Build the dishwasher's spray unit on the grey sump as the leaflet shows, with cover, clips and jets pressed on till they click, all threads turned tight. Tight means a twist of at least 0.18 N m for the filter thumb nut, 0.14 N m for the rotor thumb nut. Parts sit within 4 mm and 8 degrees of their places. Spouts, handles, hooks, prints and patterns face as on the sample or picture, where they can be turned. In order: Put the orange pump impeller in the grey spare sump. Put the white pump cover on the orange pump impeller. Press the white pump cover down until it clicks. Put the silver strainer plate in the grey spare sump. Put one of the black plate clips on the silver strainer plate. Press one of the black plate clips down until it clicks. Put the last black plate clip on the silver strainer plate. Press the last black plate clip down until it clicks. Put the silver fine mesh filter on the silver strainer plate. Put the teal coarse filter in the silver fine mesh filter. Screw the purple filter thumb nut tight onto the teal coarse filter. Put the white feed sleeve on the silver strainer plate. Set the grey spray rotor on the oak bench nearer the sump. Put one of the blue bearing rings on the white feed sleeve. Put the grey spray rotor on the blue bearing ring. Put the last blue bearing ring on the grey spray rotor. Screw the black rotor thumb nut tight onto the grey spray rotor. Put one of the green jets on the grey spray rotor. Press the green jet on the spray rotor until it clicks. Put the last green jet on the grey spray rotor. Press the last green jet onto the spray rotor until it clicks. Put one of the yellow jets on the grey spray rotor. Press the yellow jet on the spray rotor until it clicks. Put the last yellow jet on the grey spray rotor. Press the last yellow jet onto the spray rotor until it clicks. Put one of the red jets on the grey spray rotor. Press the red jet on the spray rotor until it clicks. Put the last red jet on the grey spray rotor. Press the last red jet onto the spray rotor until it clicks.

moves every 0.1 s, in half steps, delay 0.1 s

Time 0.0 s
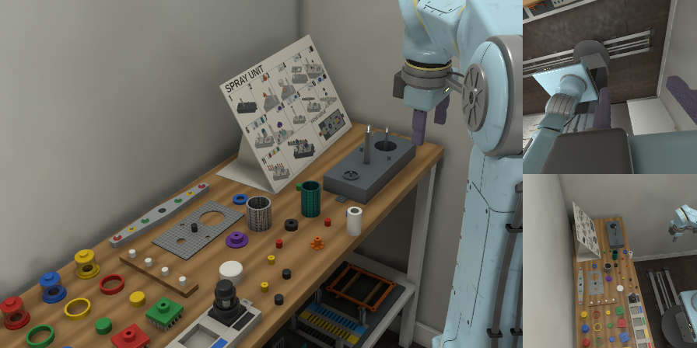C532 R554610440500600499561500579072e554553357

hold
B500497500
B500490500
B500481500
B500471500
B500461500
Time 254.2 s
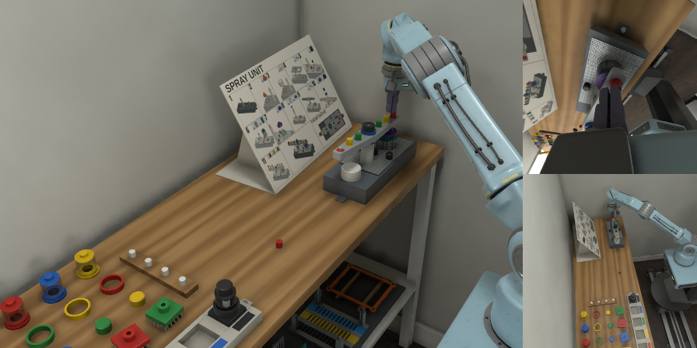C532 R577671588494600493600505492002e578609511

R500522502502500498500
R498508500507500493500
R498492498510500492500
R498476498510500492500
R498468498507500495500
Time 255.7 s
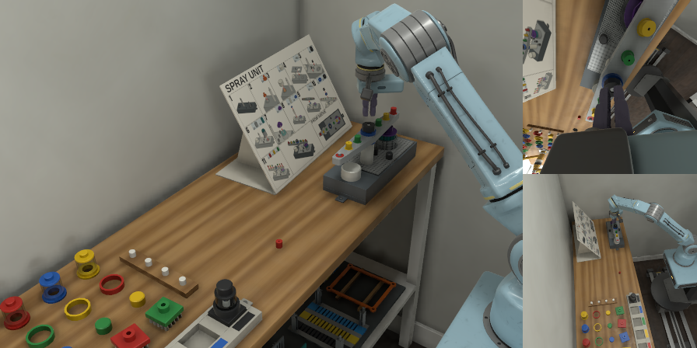C532 R554662561500600500600500501017e559586480

R432510417500494500500
R433510421500494500500
R431510419498492500500
R433514419498492500500e474490442
R433516419500492502500e474492442
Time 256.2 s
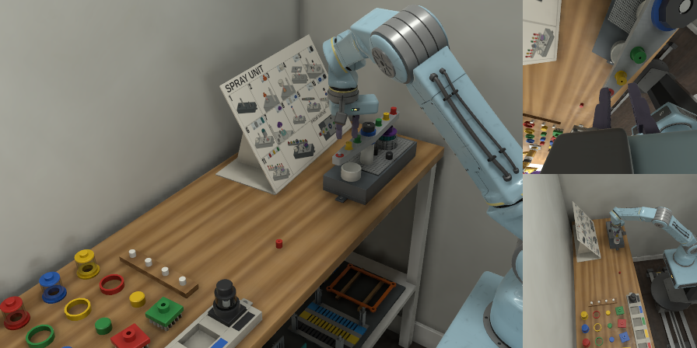C532 R534665536500600500600500508024e553580463

R433520421500492500500
R433524421500492500500
R433530421500492500500
R436532424500494500500
R436540426498494500500
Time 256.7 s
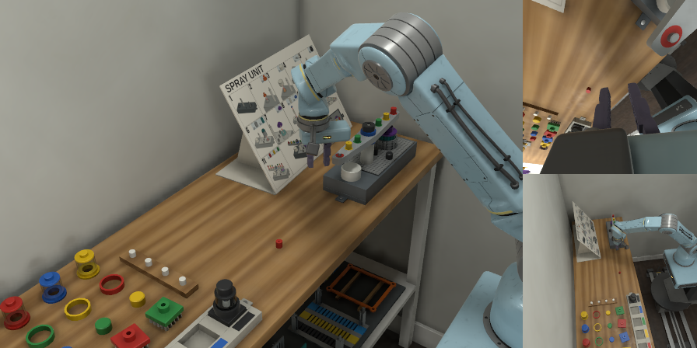C532 R517671517500600501599500515024e546580449

R438548428498492500500
R439554430500492500500e462526461
R443556433500494502500e462530463
R455568447500494502500
R471574466
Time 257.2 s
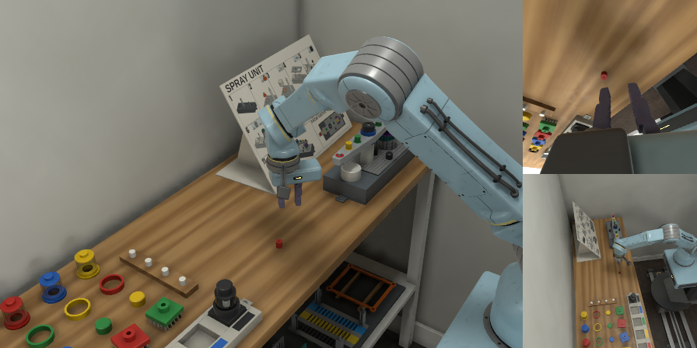C532 R501685497500600500598500521024e536588440

R485558483
R495538493500500500500
R500520500
R500510502
R500504500
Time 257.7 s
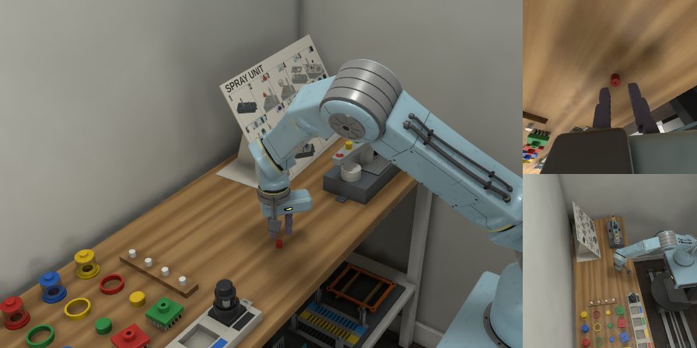C532 R499697494500600500598500521024e532593441

hold
hold
R500500500
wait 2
R500512500
R500522498
